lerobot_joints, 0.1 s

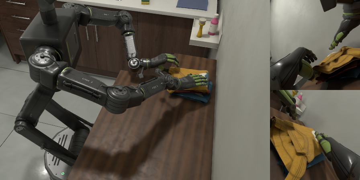R joints 77 19 -98 67 38 -23 52, 676 -2 40, 33 18 -93, 78 49 38, 29, tips 56 104 74, 27 143 97, 4 153 102, -18 145 97, -40 123 85. L joints 69 33 -110 99 -36 -83 118, 604 133 80, 86 6 -51, -50 -3 -86, 36, tips 15 -21 124, 21 -72 125, 4 -73 125, -12 -73 121, -28 -75 109. Torso joints 437. Base. Camera 442 -938 933, -4 72 -70, 100 6 1
{"right_j1.pos": 77.5, "right_j2.pos": 19.1, "right_j3.pos": -98.2, "right_j4.pos": 67.2, "right_j5.pos": 37.6, "right_j6.pos": -22.6, "right_j7.pos": 52.1, "right_grip.pos": 30, "right_thumb_x.pos": 55.7, "right_thumb_y.pos": 103.9, "right_thumb_z.pos": 74.4, "right_index_x.pos": 26.7, "right_index_y.pos": 143.5, "right_index_z.pos": 96.6, "right_middle_x.pos": 4.3, "right_middle_y.pos": 152.9, "right_middle_z.pos": 102.3, "right_ring_x.pos": -18.1, "right_ring_y.pos": 144.6, "right_ring_z.pos": 97.2, "right_little_x.pos": -39.6, "right_little_y.pos": 122.7, "right_little_z.pos": 84.7, "left_j1.pos": 69.0, "left_j2.pos": 33.0, "left_j3.pos": -110.0, "left_j4.pos": 98.7, "left_j5.pos": -36.0, "left_j6.pos": -83.2, "left_j7.pos": 118.0, "left_grip.pos": 38, "left_thumb_x.pos": 15.2, "left_thumb_y.pos": -21.3, "left_thumb_z.pos": 124.2, "left_index_x.pos": 21.0, "left_index_y.pos": -72.4, "left_index_z.pos": 125.5, "left_middle_x.pos": 3.9, "left_middle_y.pos": -72.5, "left_middle_z.pos": 125.3, "left_ring_x.pos": -12.4, "left_ring_y.pos": -72.5, "left_ring_z.pos": 121.4, "left_little_x.pos": -27.6, "left_little_y.pos": -74.9, "left_little_z.pos": 109.1, "t1.pos": 436.9, "forward.pos": 0.0, "left.pos": 0.0, "turn_left.pos": 0.0}

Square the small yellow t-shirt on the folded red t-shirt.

{"right_j1.pos": 77.4, "right_j2.pos": 19.1, "right_j3.pos": -98.2, "right_j4.pos": 67.2, "right_j5.pos": 37.6, "right_j6.pos": -22.7, "right_j7.pos": 52.1, "right_grip.pos": 30, "right_thumb_x.pos": 55.4, "right_thumb_y.pos": 103.8, "right_thumb_z.pos": 73.8, "right_index_x.pos": 26.6, "right_index_y.pos": 142.9, "right_index_z.pos": 96.9, "right_middle_x.pos": 4.9, "right_middle_y.pos": 153.0, "right_middle_z.pos": 102.1, "right_ring_x.pos": -17.3, "right_ring_y.pos": 144.4, "right_ring_z.pos": 97.6, "right_little_x.pos": -39.6, "right_little_y.pos": 122.7, "right_little_z.pos": 84.7, "left_j1.pos": 68.5, "left_j2.pos": 33.6, "left_j3.pos": -110.0, "left_j4.pos": 100.5, "left_j5.pos": -36.5, "left_j6.pos": -84.4, "left_j7.pos": 117.3, "left_grip.pos": 37, "left_thumb_x.pos": 15.1, "left_thumb_y.pos": -21.7, "left_thumb_z.pos": 124.2, "left_index_x.pos": 21.0, "left_index_y.pos": -72.3, "left_index_z.pos": 125.5, "left_middle_x.pos": 3.8, "left_middle_y.pos": -73.4, "left_middle_z.pos": 125.8, "left_ring_x.pos": -13.2, "left_ring_y.pos": -72.5, "left_ring_z.pos": 121.6, "left_little_x.pos": -27.5, "left_little_y.pos": -75.0, "left_little_z.pos": 109.0, "t1.pos": 436.9, "forward.pos": 0.0, "left.pos": 0.0, "turn_left.pos": 0.0}
